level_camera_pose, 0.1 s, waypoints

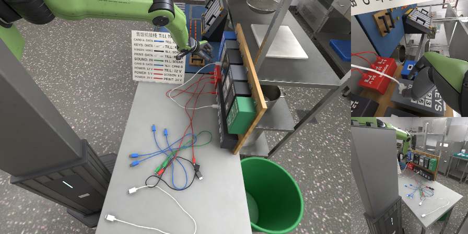R 209 580 851, 77 62 -15, 20 0 98, 16, tips 15 25 125, 16 69 126, 6 43 74, -10 40 66. Base. Camera 1628, 2 79 61, 100 -2 0
R552645463577562485520500598016t500500500i500500500m500500500r500500500 B500500500

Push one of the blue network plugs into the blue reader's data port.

R548644461580556479529495596016m500500499
